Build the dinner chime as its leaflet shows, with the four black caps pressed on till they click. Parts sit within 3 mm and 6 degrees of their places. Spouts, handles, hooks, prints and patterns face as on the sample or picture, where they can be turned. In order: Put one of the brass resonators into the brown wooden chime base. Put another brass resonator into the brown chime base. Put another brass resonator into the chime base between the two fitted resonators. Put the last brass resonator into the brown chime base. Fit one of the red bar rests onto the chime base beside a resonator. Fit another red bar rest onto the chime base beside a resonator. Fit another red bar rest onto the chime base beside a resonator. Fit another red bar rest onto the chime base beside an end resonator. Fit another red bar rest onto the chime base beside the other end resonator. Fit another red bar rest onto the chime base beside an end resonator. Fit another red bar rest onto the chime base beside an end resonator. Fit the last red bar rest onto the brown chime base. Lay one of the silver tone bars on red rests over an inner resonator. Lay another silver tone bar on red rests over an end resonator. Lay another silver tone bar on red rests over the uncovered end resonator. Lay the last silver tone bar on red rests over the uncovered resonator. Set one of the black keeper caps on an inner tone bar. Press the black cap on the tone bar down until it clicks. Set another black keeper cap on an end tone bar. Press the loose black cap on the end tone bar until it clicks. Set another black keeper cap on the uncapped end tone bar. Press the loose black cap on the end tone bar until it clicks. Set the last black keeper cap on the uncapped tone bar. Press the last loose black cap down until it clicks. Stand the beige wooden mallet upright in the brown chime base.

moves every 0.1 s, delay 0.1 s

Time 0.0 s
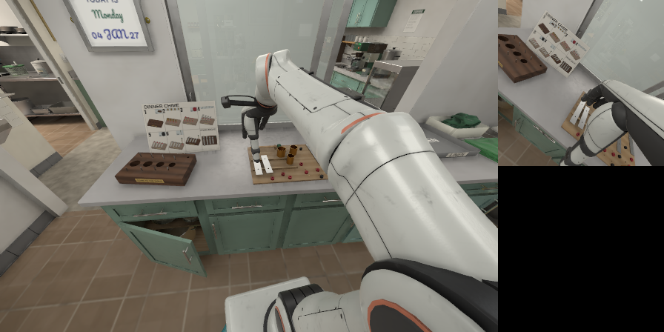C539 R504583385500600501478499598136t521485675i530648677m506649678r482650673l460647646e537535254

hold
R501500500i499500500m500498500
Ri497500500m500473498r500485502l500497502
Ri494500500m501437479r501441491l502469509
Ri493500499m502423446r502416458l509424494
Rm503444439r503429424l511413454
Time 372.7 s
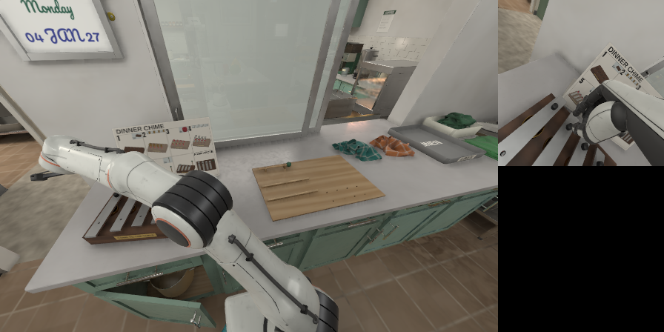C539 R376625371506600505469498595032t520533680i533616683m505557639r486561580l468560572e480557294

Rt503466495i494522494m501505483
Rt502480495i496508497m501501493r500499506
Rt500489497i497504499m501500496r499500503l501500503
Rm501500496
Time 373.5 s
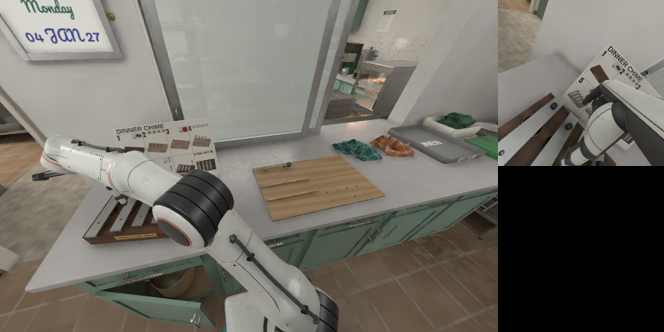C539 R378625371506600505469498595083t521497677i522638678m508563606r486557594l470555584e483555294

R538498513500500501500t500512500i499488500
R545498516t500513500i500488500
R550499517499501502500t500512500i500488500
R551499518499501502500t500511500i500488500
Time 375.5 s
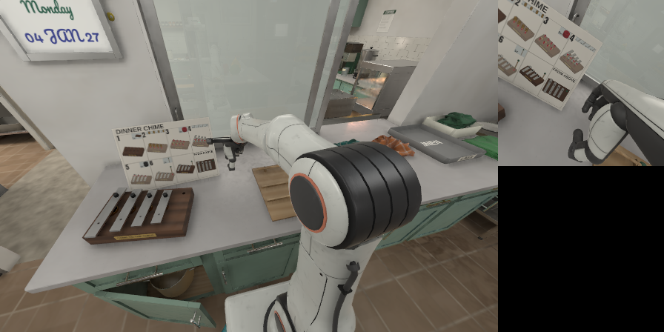C539 R483624411490599501473496596027t523532654i523600656m509562605r486557594l470555584e530536285

R550500518499501501500
R551499519500501502500
R551499518500500502500
R552499518500500502500
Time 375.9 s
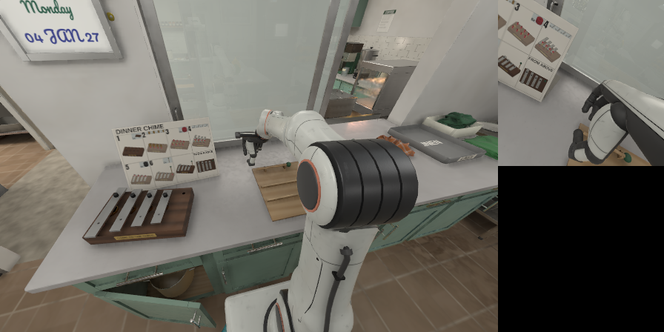C539 R504624420486599499474497596027t523532654i523600656m509562605r486557594l470555584e533537291

R550500517500501502500
R550500518
R551500518500501501500
R551501518500501502500
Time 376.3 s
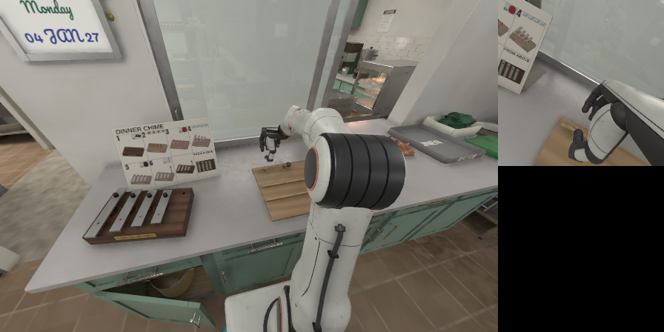C539 R526624428484599499474497597027t523532654i523600656m509562605r486557594l470555584e539540300

R550504517500501502500
R549511517500501502500
R545519515500501502500
R535529512
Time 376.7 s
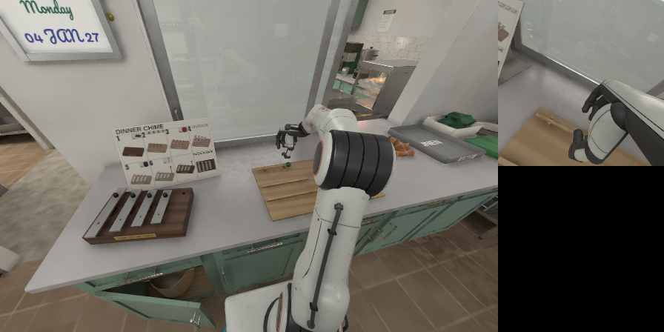C539 R548628436480598498475497597027t523532654i523600656m509562605r486557594l470555584e547547312

R525534508500501501500
R513532504
R505524500
R500514499
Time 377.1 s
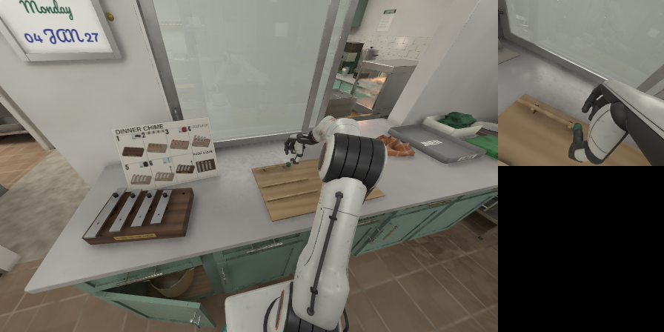C539 R558642440478597497476497597027t523532654i523600656m509562605r486557594l470555584e551552318

R499507499
R499501499
hold
hold
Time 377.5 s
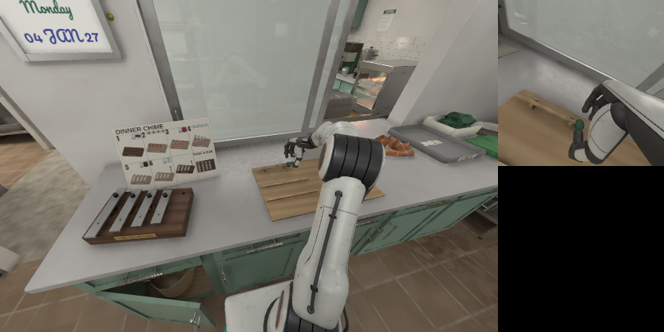C539 R558645440478598498476497597027t523532654i523600656m509562605r486557594l470555584e552552318

hold
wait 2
R498499498
hold
hold
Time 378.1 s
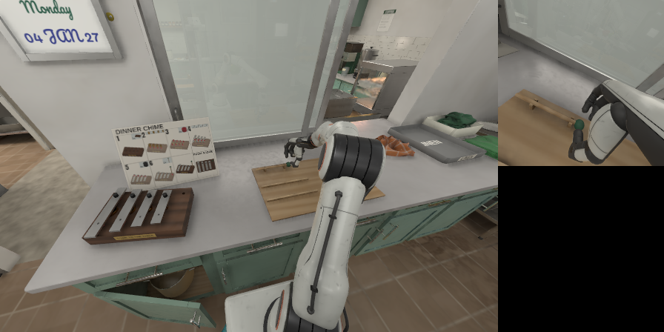C539 R557645440478598498476497597027t523532654i523600656m509562605r486557594l470555584e551552318

R500500499
hold
hold
hold
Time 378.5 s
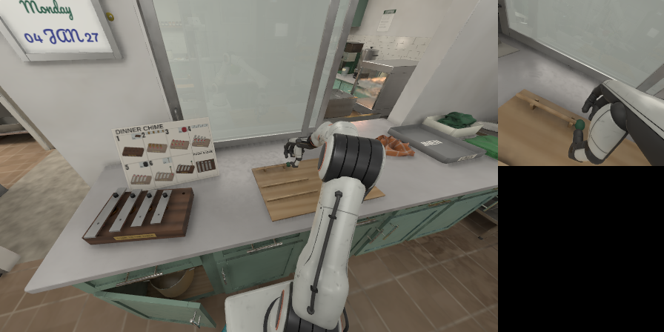C539 R557645440478598498476497597027t523532654i523600656m509562605r486557594l470555584e551552318

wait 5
R494499499t501508500i500495500
R488499499t501513500i501489500
R480501499t501509500i501492500
R476504498t501504498i501496498m500500499r500500498l500500499
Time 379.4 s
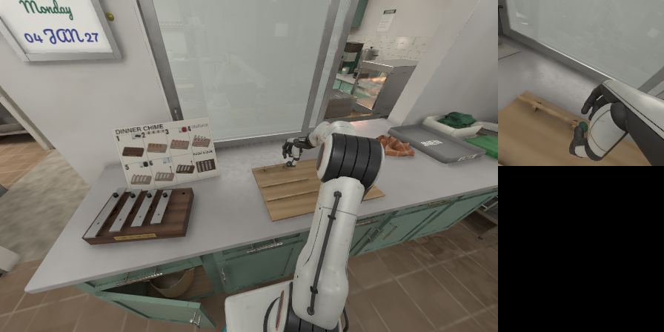C539 R552646440478598498476497597013t524543654i524592656m509562605r486557594l470555584e549551318

R478511498t500495500i500499500m500500501r501500500l501500500
R486518498t500498501i500497501m500500501
R493518499t500501501r500500501l500500501
R498513499t500503500i500499500
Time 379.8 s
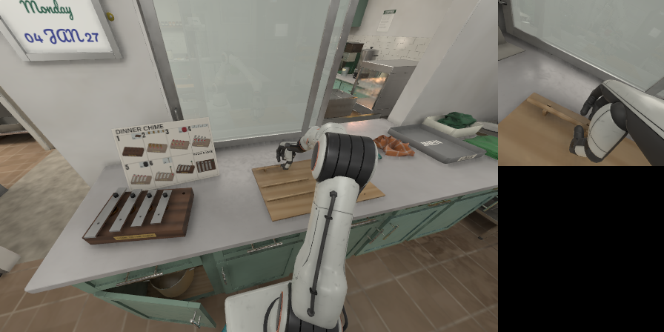C539 R546653439479598498476497597013t524541655i525589657m509562605r486557594l470555584e547551319

R500506499501500499500t501511497i502491496m500500497r499500497l500500498
Rt500502500i500499500m499500500r500500499l501500500
R500498499500500500500t500503499i500496499m500500499r500500499l501500499
Rt499497502i499503502m500500502r500500501l500500501
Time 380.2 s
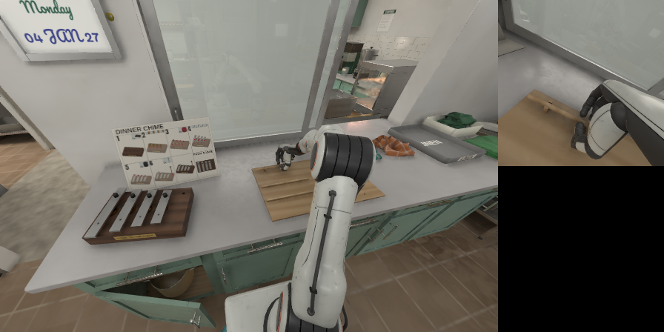C539 R546654440479598498476497597006t525546654i525586656m509562604r486557593l470555584e547551319

Rr500500501l500500501
Rt500500501i500498501
Rt500506500i500495500
hold
Rt500505500i501495500
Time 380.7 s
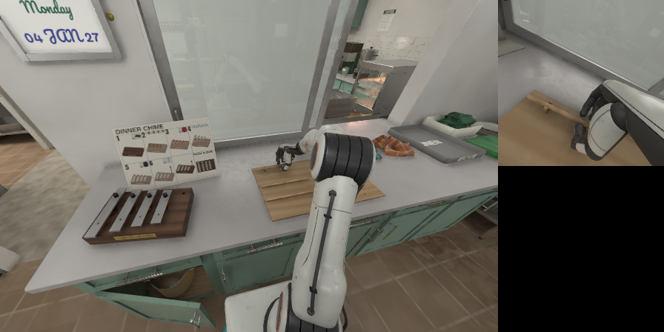C539 R546654440479598498476497597003t524549655i525584657m509562605r486557594l470555585e547552319

Rt500503500i501495500
Rt500498500i501495500
Ri500495500
Rt500503498i500496498m500500499r500500499l501500499
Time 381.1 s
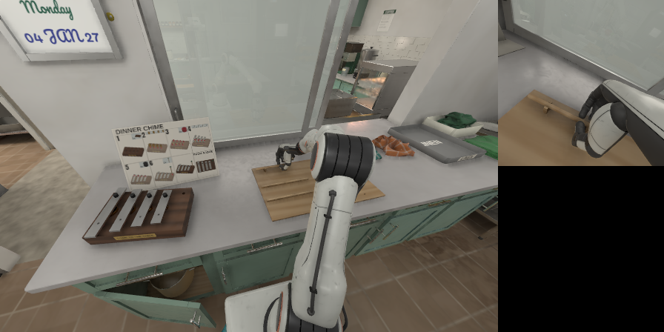C539 R546654440479598498476497597000t524550655i526579657m509562605r486557594l470555585e547552319

Rt501509496i501494496m500500496r500500496l501501496
Rt502513494i502492494m500499495
Rm500500495r500500496l501501496
Rt501511495i501491495m500500495r500500496l501501496
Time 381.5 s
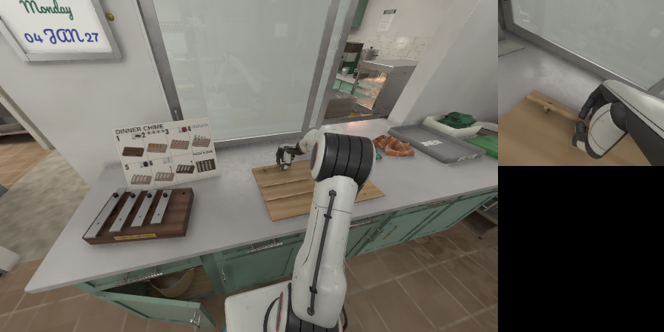C539 R546654440479598498476497597000t525552654i527578656m509561601r486557590l470556581e547552319

Rt501511496i501490495m500500495r500500496
Rm500500496r500501496l500501497
Rm500500496r500501496l500501497
Ri502490495m500500496r500501496l500501497
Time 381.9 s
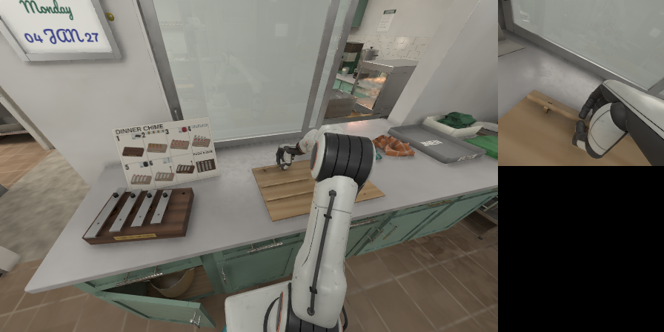C539 R546654440479598498476497597000t524552654i526578656m509561595r486557585l470557577e547552319

R500497499m500500496r499501496l500501497
R499495499
R499493499m500502498r499502498l500501498
R500491499
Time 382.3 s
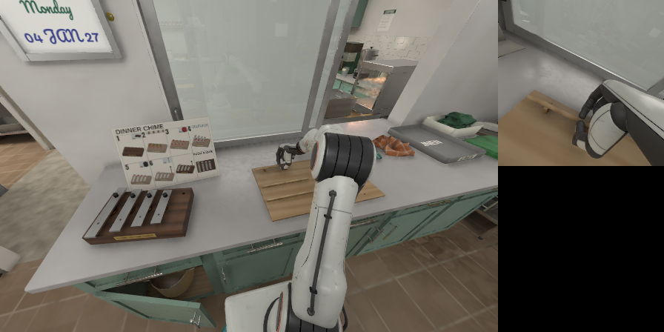C539 R546653440479598498476497597000t524553654i526578656m509562591r486558581l469559573e547551319

R500488499
R499485498m500501499r500502499
R493477496
R485469493501500498500
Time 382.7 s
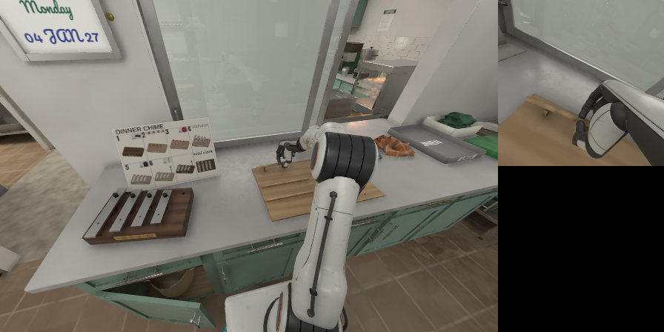C539 R545648439479598498476497597000t524553654i526578656m509564590r486561580l469559572e546549316

R479461489503499492500
R475456487504498488500
R473453486505498486500
R472454486505498484500
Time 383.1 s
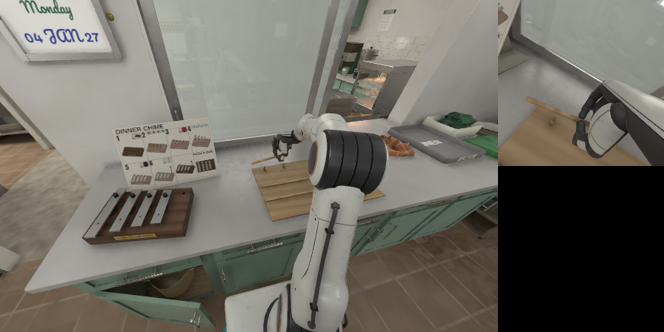C539 R536630435491600503474495597000t524553654i526578656m509564589r486561580l469559572e538541302

R472455486504498484500
R471455486504498485500
R469458485505498485500
R466460483505498484500
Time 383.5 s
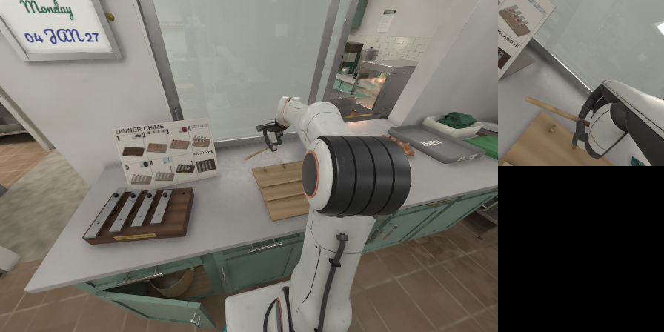C539 R525611429514598512471493595000t524553654i526578656m509564589r486561580l469559572e533536288

R463465481504498484500
R460470479504498485500
R456478478505498485500
R455484477505498485500
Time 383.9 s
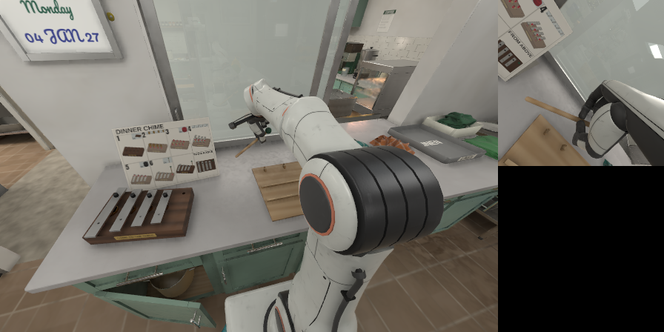C539 R510596422536591520467492594000t524553654i526578656m509564589r486561580l469559572e530535279

R452490475504498484500
R451495475504498484500
R452500475504498485500
R452503475504498485500
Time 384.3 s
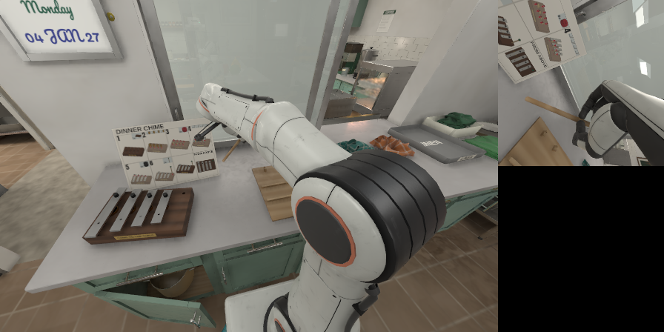C539 R490591412555578529463492593000t524553654i526578656m509564589r486561580l469559572e527535278

R452505475504498484500
R452506475504498484500
R453507475504499484500
R452508475504499484500
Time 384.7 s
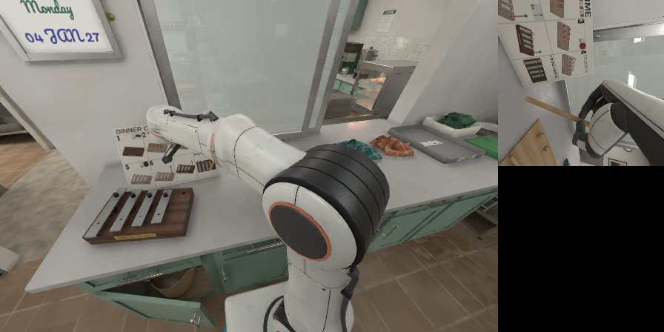C539 R469591401570561537459493591000t524553654i526578656m509564589r486561580l469559572e516537283

R453509476504499484500
R454511475504499484500
R455513476504499484500
R455515476504499484500
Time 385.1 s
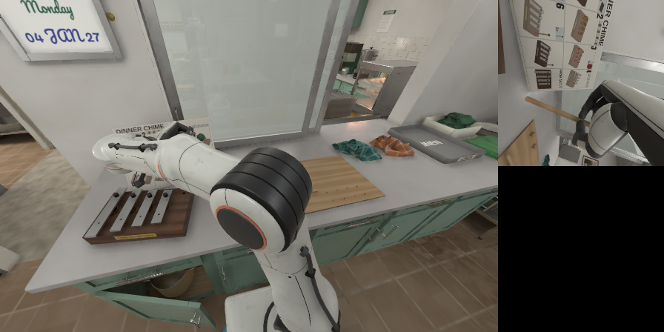C539 R449594391581541542456495590000t524553654i526578656m509564589r486561580l469559572e500543287

R456518477504499485500
R460520478503499488500
R469519483502500493500
R478517488500500497500
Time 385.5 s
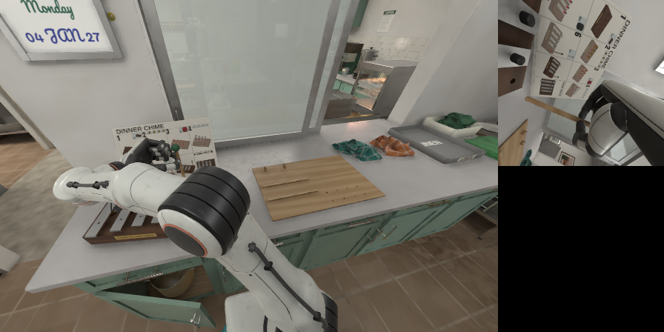C539 R430600381586522546454498589000t524553654i526578656m509564589r486561580l469559572e483553288

R490513494
R499508497
R502503499500500500500
hold
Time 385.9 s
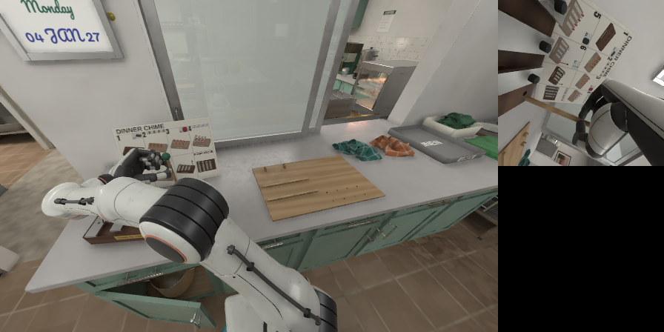C539 R426605379587521546454499589000t524553654i526578656m509564589r486561580l469559572e480556288

hold
hold
hold
R503500500
hold
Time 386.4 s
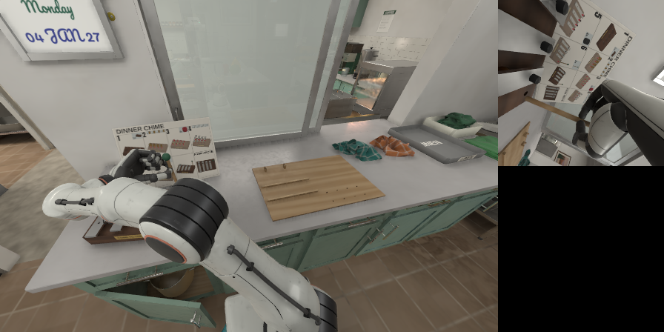C539 R426605379587521546454499589000t524553654i526578656m509564589r486561580l469559572e480556288

hold
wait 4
R501499500
R501500502
R500502504
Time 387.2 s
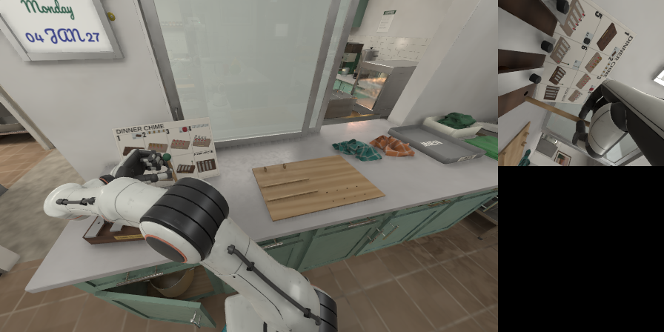C539 R426606379587521546454499589000t524553654i526578656m509564589r486561580l469559572e479556288

R500502504
R500502503
R500502503
R501502504
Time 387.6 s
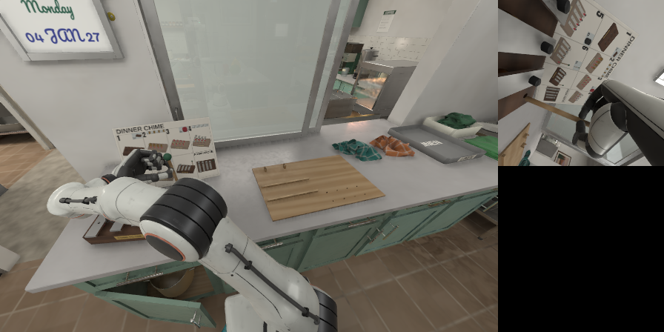C539 R425607381587521545454499589000t524553654i526578656m509564589r486561580l469559572e478557289

R502502503
R504502503
R504502503
R504501504
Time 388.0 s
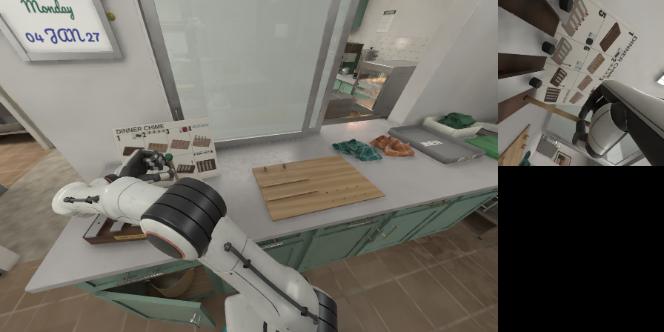C539 R426608383587521545454499589000t524553654i526578656m509564589r486561580l469559572e478557290

R504501503
R504502503
R504501503
R504502502
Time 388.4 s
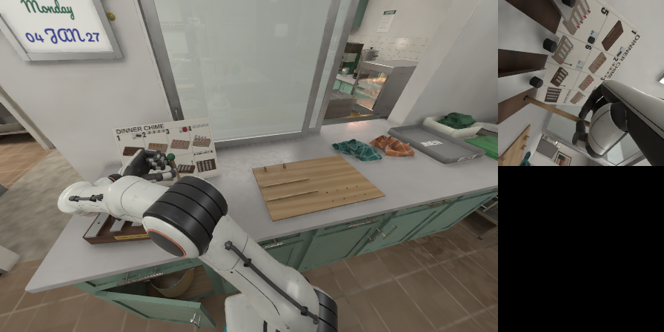C539 R427610385587521546454499589000t524553654i526578656m509564589r486561580l469559572e479557291

R503503499501500501500t503510496i502490494
R503503497502500501500
R502503496503500501500
R501503495
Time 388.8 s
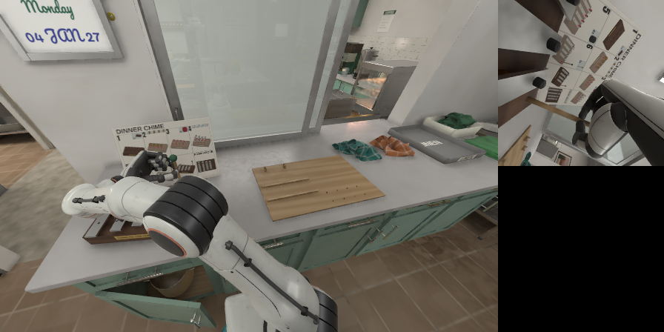C539 R428611384586521546454496589000t524553654i526578656m509564589r486561580l469559572e479557290

R501504495502500501500
R502503495502500502500
R502503496502500501500
R501502496502500501500
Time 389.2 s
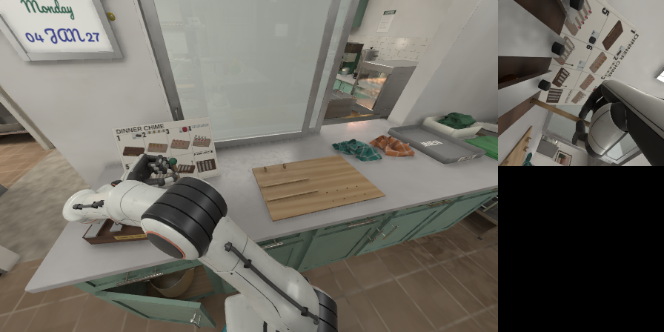C539 R428613382586521547454493588000t524553654i526578656m509564589r486561580l469559572e478557290

R501504496
R502504498
R502505499
R502505499
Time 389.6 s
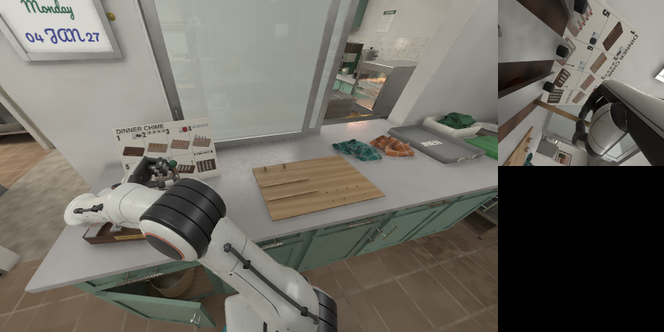C539 R428615382586521547454492588000t525553654i526578656m509564589r486561580l469559572e478558290

R501504499
R501504499
R501505500
R501505500
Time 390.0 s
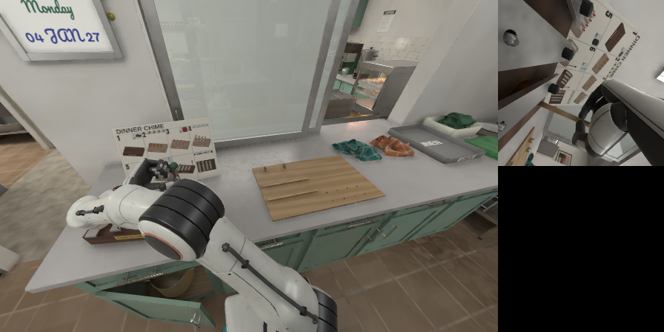C539 R428618382586521547454492588000t525553654i526578656m509564589r486561580l469559572e477558290

R502504499
R502504499
R501503499
R501501500
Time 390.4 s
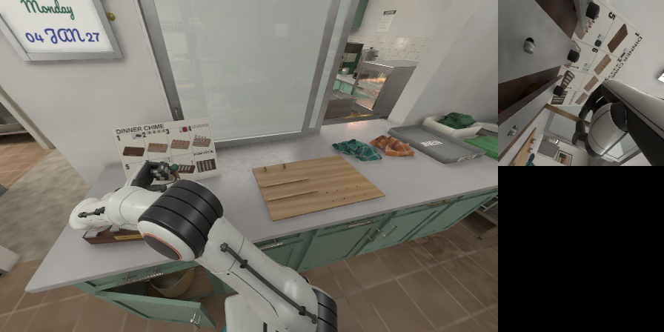C539 R428620382586521547454492588000t524553654i526578656m509564589r486561580l469559572e476559290

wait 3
Rt501506498i501494497
Rt500501500i500499500
R501499499t500499500i500501500
Rt500498500i500501500
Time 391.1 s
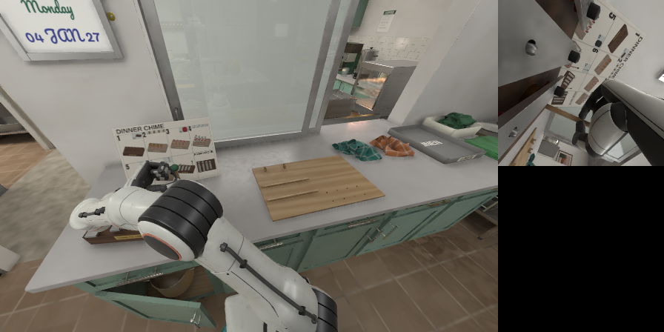C539 R428620382586521547454492588000t524552655i526579657m509564589r486561580l469559572e476559290

Rt501498499i500502499
Rt501498499i500502499
Rt501492500i499509500m500499505r500499502l500499502
Rt499488500i498514500m500498510r500500505l501497508
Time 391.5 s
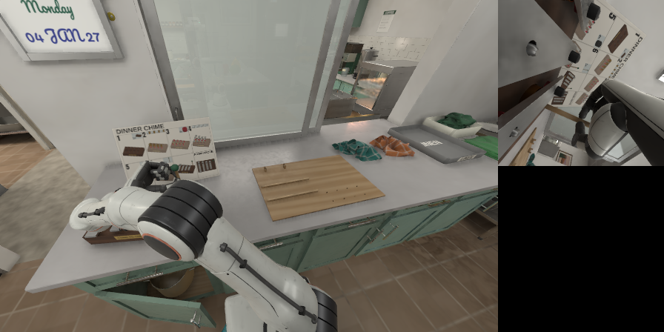C539 R428620382586521547454492588002t525549654i526581656m509564589r486561580l469559572e476559290

Rt499484500i498517500m500497511r500498505l500499506
Rt499490500i498512500m499500509r500495506l500499503
Rm499500506r500496506l501498504
Rm500501504l502498505
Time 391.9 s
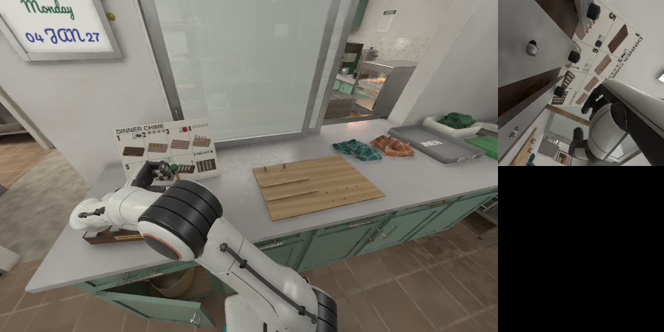C539 R428620382586521547454492588025t524534654i523599656m509562602r486557587l469557578e476559290

Rr500500503l501499505
Rr500500503
Rm500500501l500500502
Rr500501502
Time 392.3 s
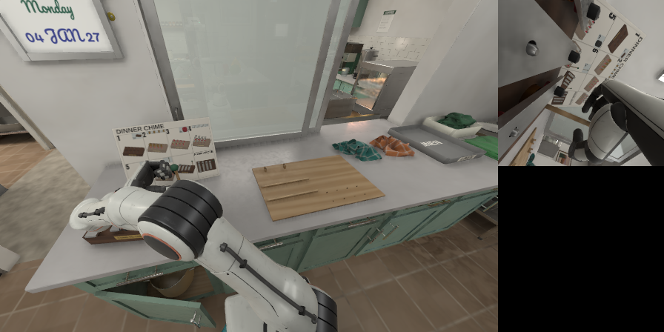C539 R428620382586521547454492588027t524533654i523600656m509562605r486556592l469555584e476559290

R502498500
Rr500501501
R500497498
R496497496
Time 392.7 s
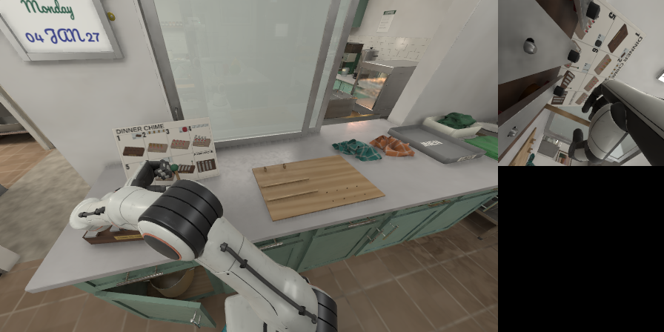C539 R428620382586521547454492588027t524533654i523600656m509562606r486557594l469555585e477559290

R491496494
R484494491
R480490488
R478487487
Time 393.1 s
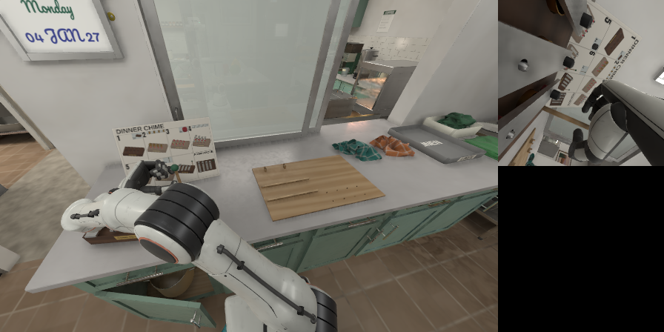C539 R422618379586521547454492588027t524533654i523600656m509562606r486557594l469555585e473562289

R478485487
R479484487501500500500
R480482488
R481482489
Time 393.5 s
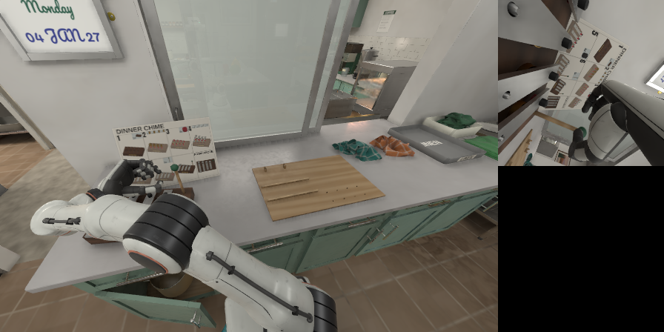C539 R412611373586521547454492588027t524533654i523600656m509562606r486557594l469555585e469566287

R485483491
R491489494
R496493497
hold
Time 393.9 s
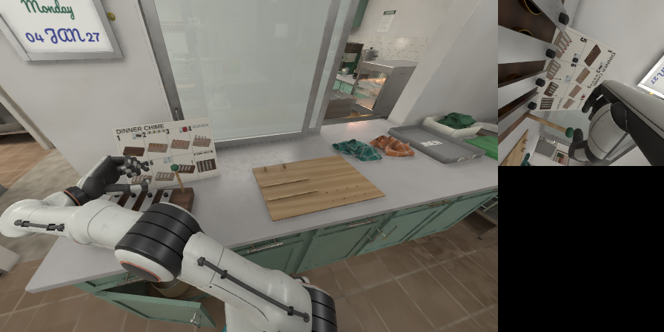C539 R406606370586521547454492588027t524533654i523600656m509562606r486557594l469555585e466569286

R501498499
hold
hold
hold
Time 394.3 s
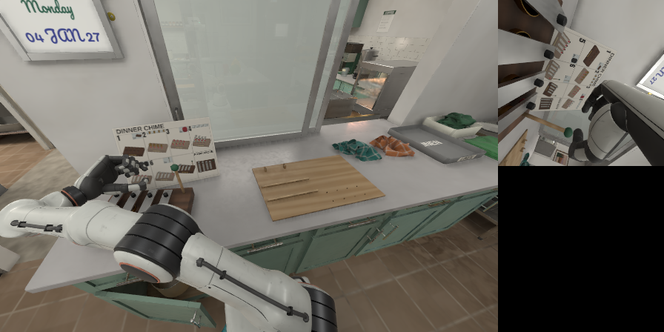C539 R406605370586521547454492588027t524533654i523600656m509562606r486557594l469555585e466569286

hold
hold
hold
hold
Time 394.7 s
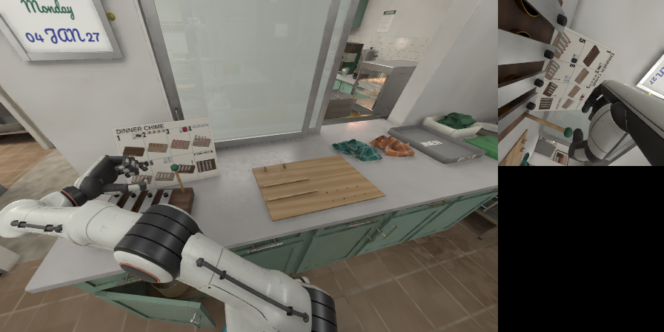C539 R406605370586521547454491588027t524533654i523600656m509562606r486557594l469555585e466569286

done
